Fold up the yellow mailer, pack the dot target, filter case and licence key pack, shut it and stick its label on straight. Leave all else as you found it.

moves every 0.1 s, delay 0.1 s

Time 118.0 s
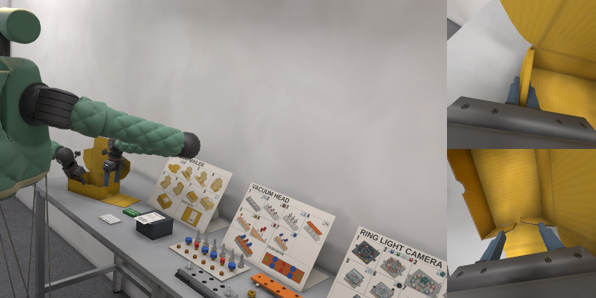C514 R380698781490599505543500591068e476615696 L336711808527580554590500456009e204624793

hold
hold
hold
R501495490499502499500 L501507500504499498490
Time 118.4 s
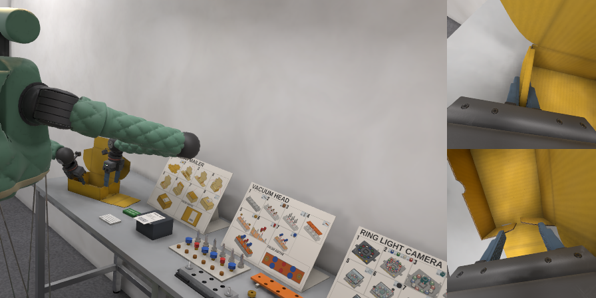C514 R380698781490599505543500590068e476615696 L336711808526581552590500456009e204624793

R502482483499506499492 L501502500
R508477478499514500500e512491486 L500501500505499498509e502503500
R516481476498522501500e515492479 L501500500505499498490
R523491479497528501492 L501501500
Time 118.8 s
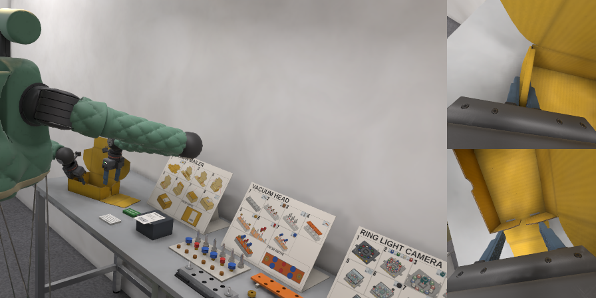C514 R381693776491599504551501586064e479613692 L336711808526581552590500456009e204624793

R526499483497530501492
R527503486497530501492
R527504488497530501492
R528505488497532501492
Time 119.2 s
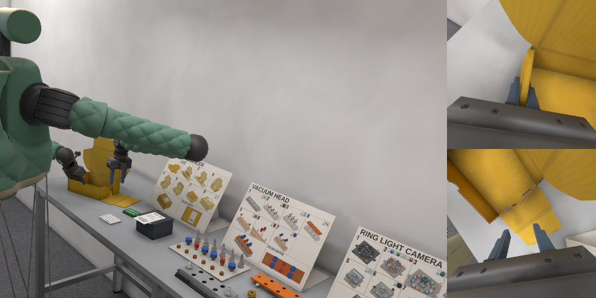C514 R391691769491599504582505558048e485613680 L336711808526580554590500456009e204623793

R528506489497532501492e510504476
R527508493498531501492e507504481
R525512497497530501492e504507485
R524518503497530501492e500511491
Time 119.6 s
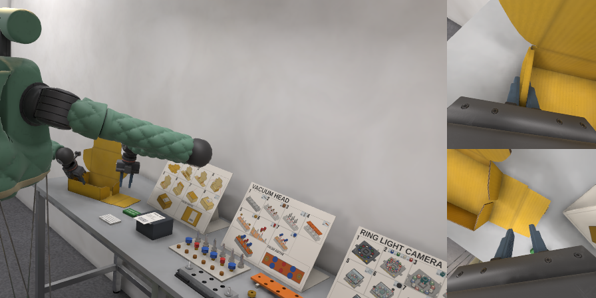C514 R402694765491599505599508515032e489615669 L336711808526580554590500456009e204623793

R522521508498529501492e498512495
R523524510498530501494
R521523511498529501500
R513515506498518501500
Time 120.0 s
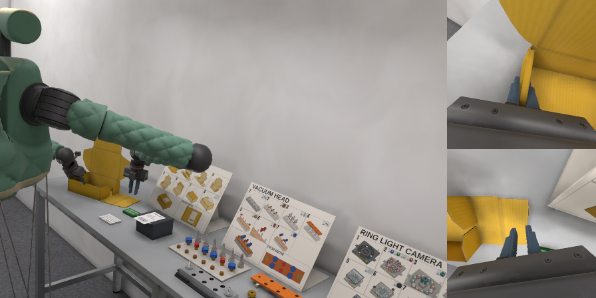C514 R413703767491599505595510472018e489619665 L336711808526580553590500456009e204623793

R505505502
R501499500500501500500
R499499499
hold
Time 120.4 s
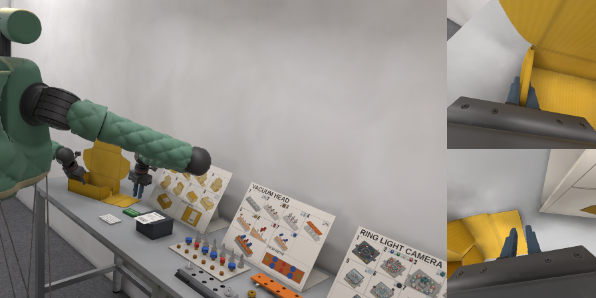C514 R416707769491599504589510456018e489621664 L336711808526580554590500456009e204623793

hold
hold
R500509499501500500500
R500519499
R499521499
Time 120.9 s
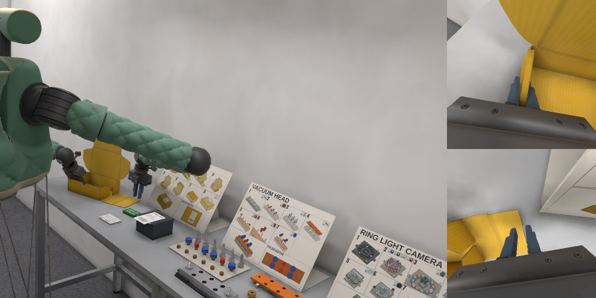C514 R416708769491599505589510456018e488622664 L336711808526580554590500456009e204623793

R497514501
R494507502
R491502503
R490502503e494503512
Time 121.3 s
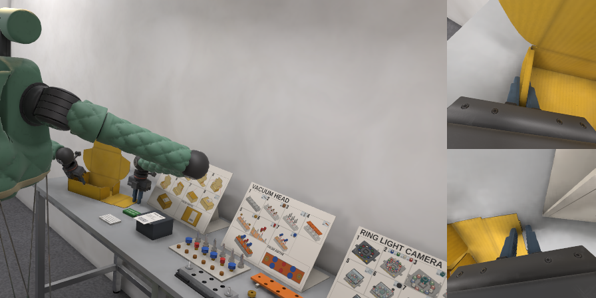C514 R415714769491599505589510456018e487625665 L336711808526580553590500456009e204623793

R492502502
R494501501
R495500501
R495497500
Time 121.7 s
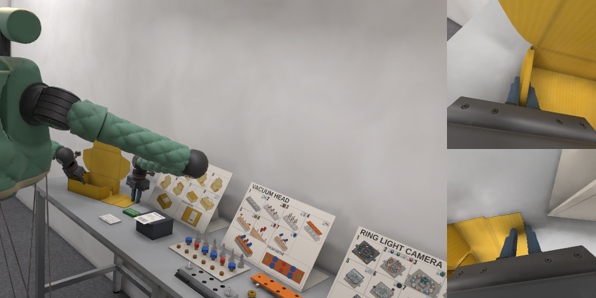C514 R414714770492600505589510456019e486625667 L335711808525580554590501456009e204623793

R495494500
R494489500
R493485501
R491481502
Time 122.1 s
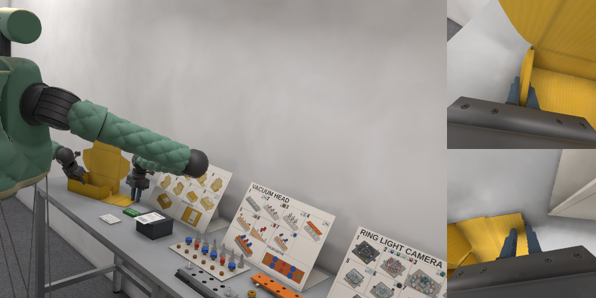C514 R413713770492600504589509456020e486625667 L335711808526580554590501456009e203623793

R489478504501500501500
R484476506504500500500
R479477508507501499500
R474480510509501498500e494500515
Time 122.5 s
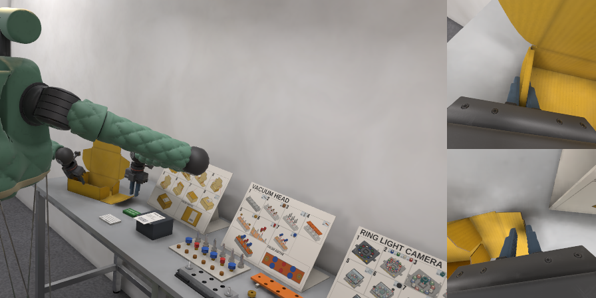C514 R411704772493600506589509456020e487622668 L335711809525580554590501457009e203623793

R470485511509501497500e491502520
R467492513509500497500e488507522
R470497510509501498539e488511517
R487494495507501502500e500505496
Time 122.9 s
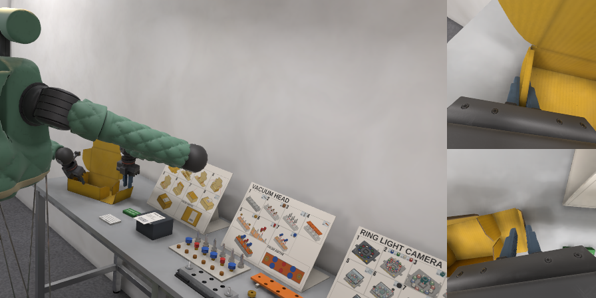C514 R400697777499598518589509456019e484622675 L335711809525580554590501457009e204623793

R509489479505500506500e515496469
R530494473506500513500e525494443
R537506476508500518500e523497434
R528528484508500519500e513508445
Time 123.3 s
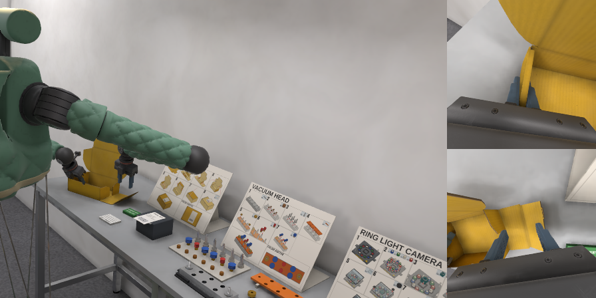C514 R401694772493596527588519457058e489621664 L336711809526580553590500456009e204623794

R510538495507500515485e501516471
R490530504
R478509510499500498477
R476500510495500489500
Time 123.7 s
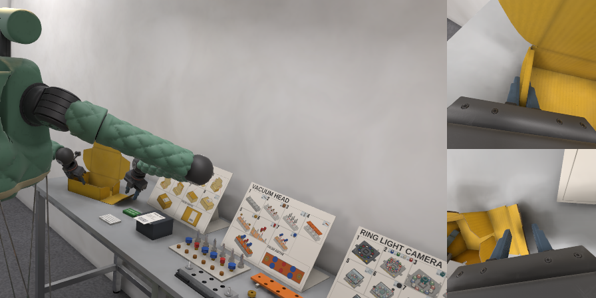C514 R407707769474589536582540459043e491626649 L336711808526580554590500456009e204623793

R483500507493500482485
R488501504491500478500
R492501502490500477486e480499553
R496501501493500485500
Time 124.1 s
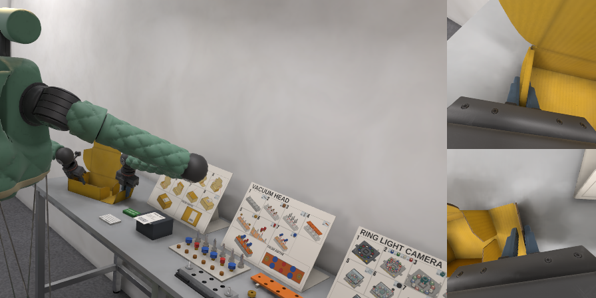C514 R400707772493596527588518456014e486628665 L336711808526580554590500456009e204623793

hold
hold
hold
R497493500498500496500
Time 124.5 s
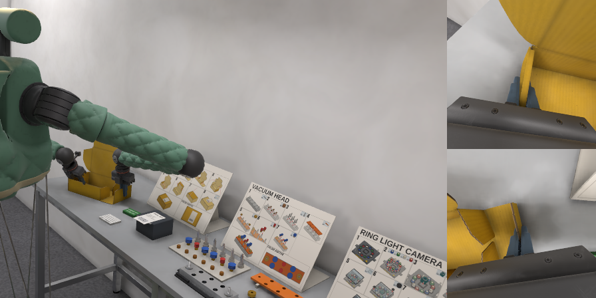C514 R399708773506598520590504456002e483627674 L336711808526580554590500456009e204623793

R493487502497500492500
R490482504495500489500
R488481504495501488500
R485478505496500490500
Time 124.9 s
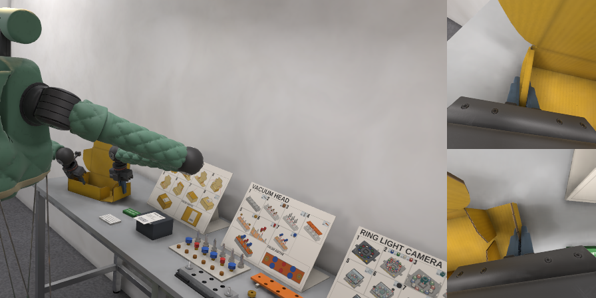C514 R398704774516597515589492456002e480626682 L336711808525580554590501457009e204623793

R482477506497500494500e485492530
R479477508e486493526
R477481509e487497521
R476485510502500503500
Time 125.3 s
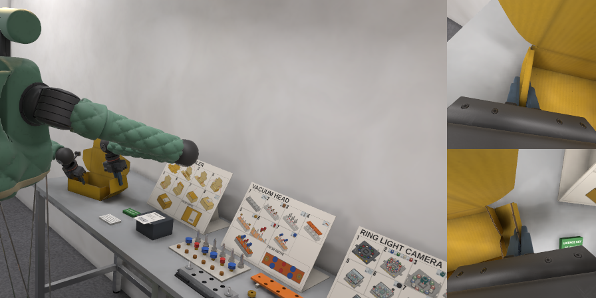C514 R392695776528596509588479457002e474622694 L335711808526580554590501457009e204623793

R477490509502500504516
R485495506
hold
R499500499
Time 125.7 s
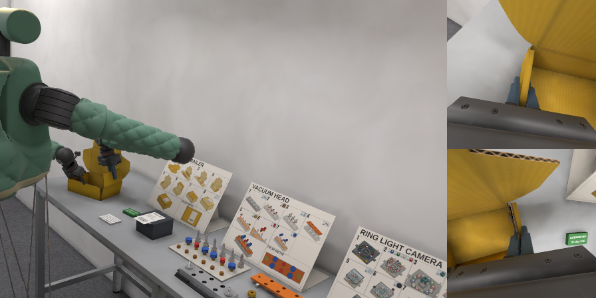C514 R384690780525596510588481457003e470622700 L335711808526580554590500456009e204623793

R501496498501500502500
R507480495504500508500
R516465492507500514500
R530469487508500518500e539490444
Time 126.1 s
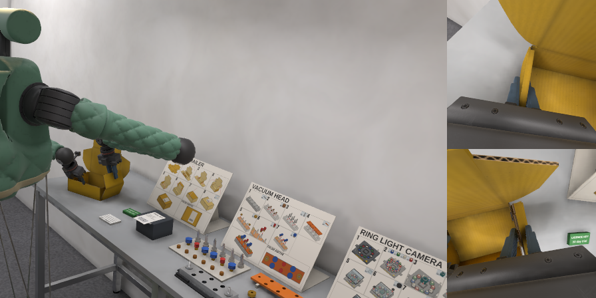C514 R384688780521597513589487456018e473622697 L335711808526580554590500456009e204623793

R539485484508500521500e541494430
R547500482508500523500e539497419
R546510482508500522500
R535523487510501520500
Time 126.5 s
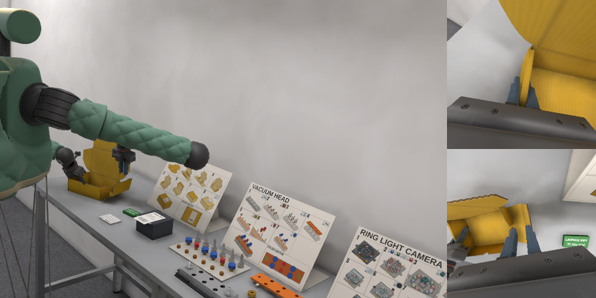C514 R398680774493597525588517457018e488618669 L336711808526580554590500456009e204623793

R517536493511501516500
R501542500511502512500
R489540505511503509503
R476522511512505503500
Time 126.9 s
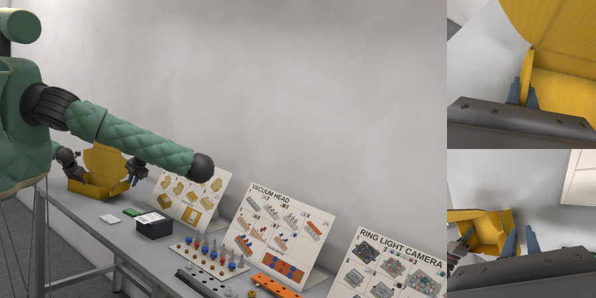C514 R408693770472588539581543460018e492624646 L336711808526580554590501456009e204623793

R467504514514507498534e485529511
R464492515518510496500
R467490514521512496513
R467492515518511496500
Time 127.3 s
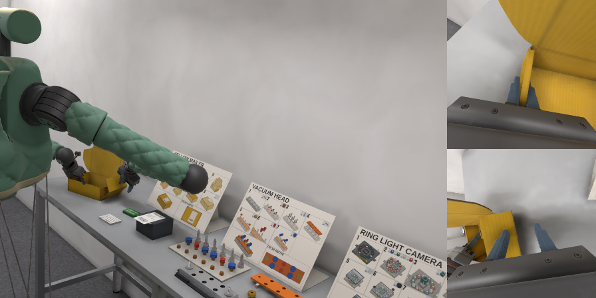C514 R397698776477578558577551462052e487636646 L336711808526580554590500456009e204623793

R468496519512508496500
R467499523506505495500e472531533
R470501523501502493492e475519541
R480506515494501485500e479507547
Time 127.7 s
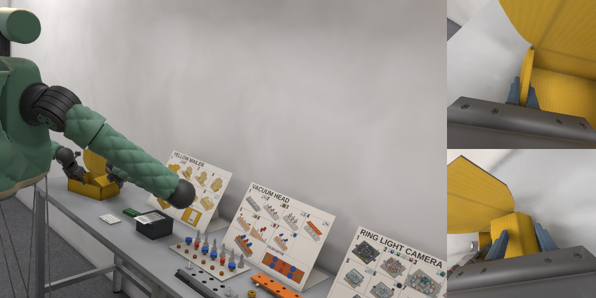C514 R385696784489567573576553463055e476652651 L336711808526580554590500456009e204623793

R493513505489500475492e481499551
R500519498487500470500e481497549
R500523496488500472496e478501544
R500523496490501479500e480503533
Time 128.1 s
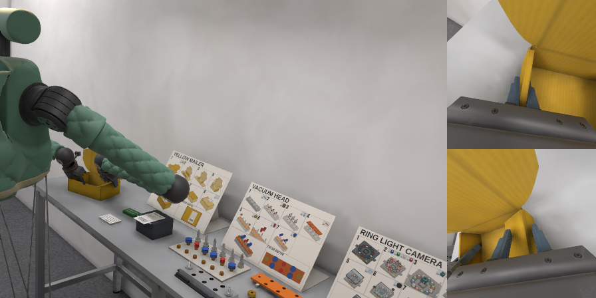C514 R380701788510576564587524458041e469654669 L335711808526580554590500457009e204623793

R501522497493501486492e485504522
R503514497496501493500
R504507497498500498492
R506502496
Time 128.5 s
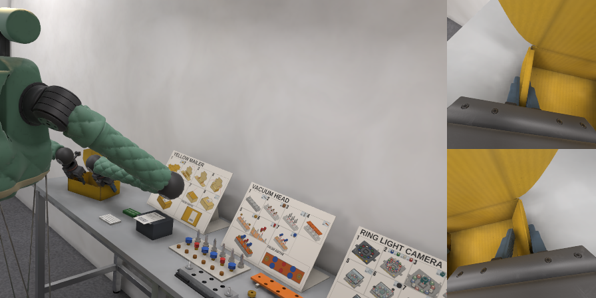C514 R381708787528578556590500455030e464655679 L336711808526580554590500456009e204623794

R506500497500500500492
R506501497
R505503498500500500492
R505506498
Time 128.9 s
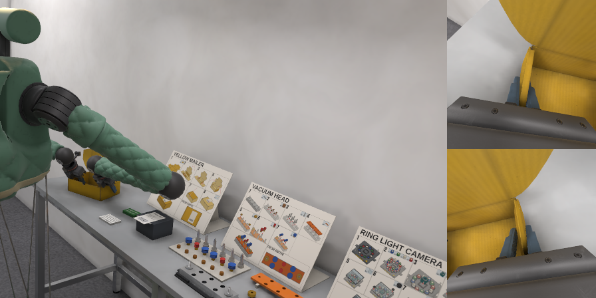C514 R382709786527579555590500456019e465654677 L336711808526580554590500456009e204623793

R503509498500500500494
R503512499
R502514499
R501506499
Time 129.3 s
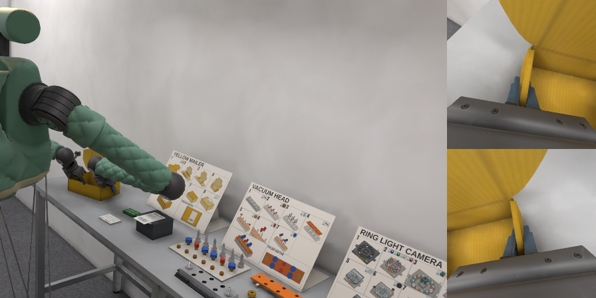C514 R383710786527579555590500456010e465654677 L336711808526580554590500456009e204623793

R501497499501500500496e501498502
R501493500
hold
R501500499
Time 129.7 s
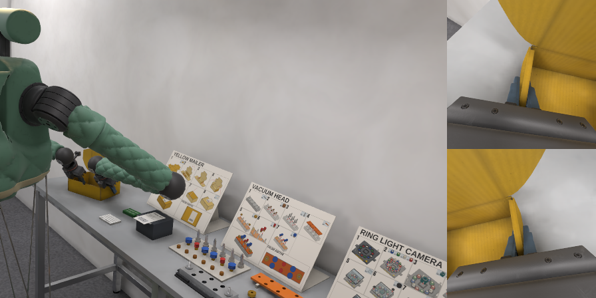C514 R383710786527580554590499456009e466654677 L336711808526580554590500456009e204624793

R501507499
R501512499
R501516499
R501518499
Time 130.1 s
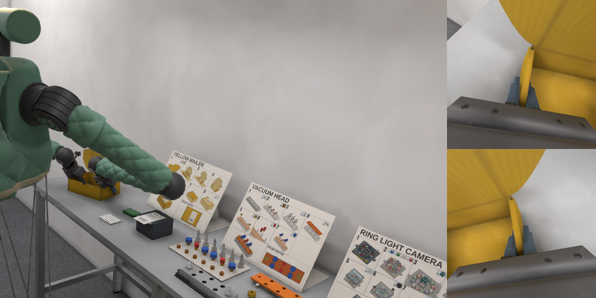C514 R383710786526580554590500456009e465654677 L336711808526580554590500456009e204623793

hold
hold
hold
hold
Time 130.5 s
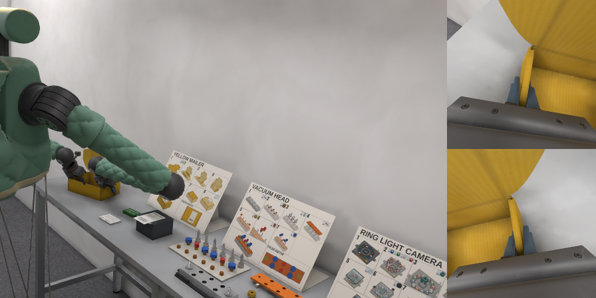C514 R383710786527580554590500456009e465655677 L336711808526580554590500456009e204624794

R501504499502500499507e500500501
R501494499503500499492e502497502
R501492499
hold
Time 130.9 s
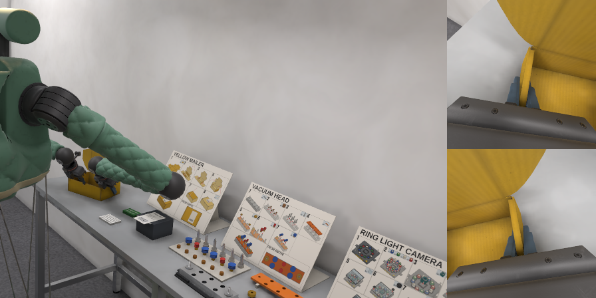C514 R383711786526580554590500456009e466654677 L336711808526580554590500456009e204624794

hold
R500497499502500500508
R501503499
R501509499
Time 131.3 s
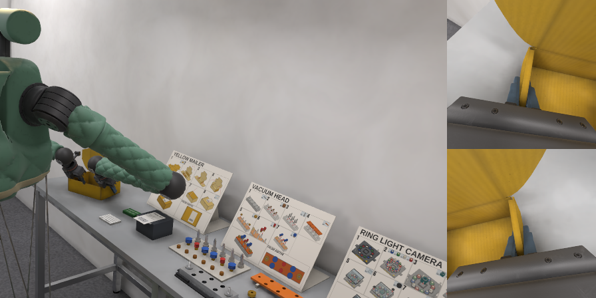C514 R383709786527579554590499456009e466654677 L336711808527580554590499456009e204624793

R501513499
R501516499
R501517499
R501516499
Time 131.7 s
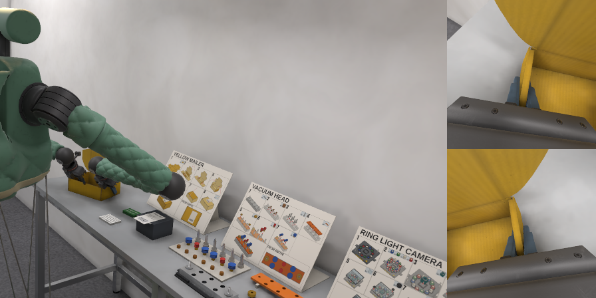C514 R383711786526580554590500456010e465654677 L336711808526580554590500456009e204624794

hold
hold
hold
R502506500505501498509 L501500500
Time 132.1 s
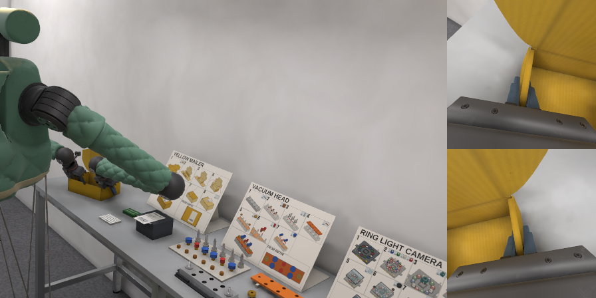C514 R383711786525582552590500456010e465655677 L336711808526580554590500456009e204624794

R502499500505501498521e499500500 L503499501503501499521
R501498500
R501498500 L502498500
hold
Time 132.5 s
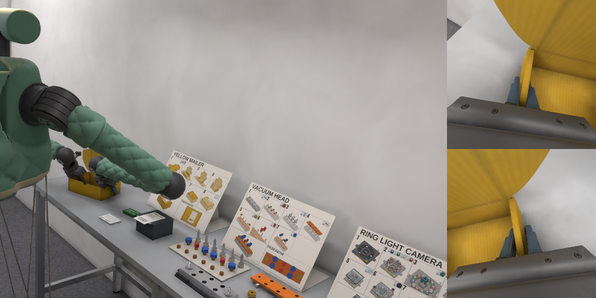C514 R383711786526581553590500456030e466654677 L336711809526580553590500456015e204623794

R500498497 L500497497
R498487494501500499500 L499487495500500500500
R496472490498500501500 L497473491498500501500
R493455483494500503500e507484508 L494457484494500502500e493478505
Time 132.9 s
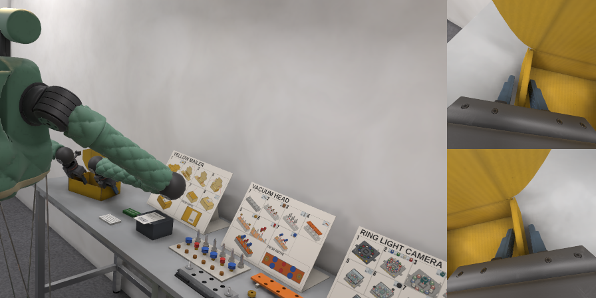C514 R383709785527580554590500456031e466654677 L336709808527580554590500456030e204623794

R495447475490499504540e512478508 L490451478491502504510e490471505
R511449471490495502540e523471494 L486456482493512504500e479467500
R529460468492490500540e533466476 L484470491496522503500e470468494
R535473464492484499535e538464465 L482479498498528501500e465468488
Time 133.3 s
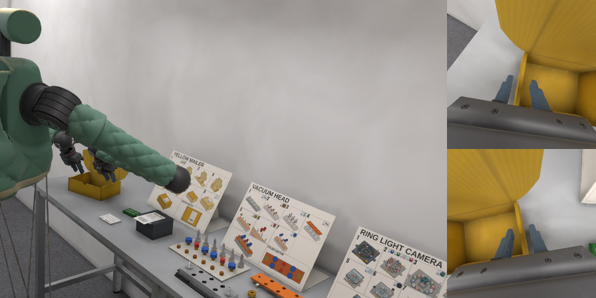C514 R382690777522586545591499458043e472646677 L332691802526586545587500450040e197612794

R528482459491480498500e534466464 L483483500499530500500e467470486
R519491452488475498500e529468465 L483485502500530500500e470471485
R511496447487472497500e524470467 L485487502500530500500
R507501446487471497500 L486489502500530500500
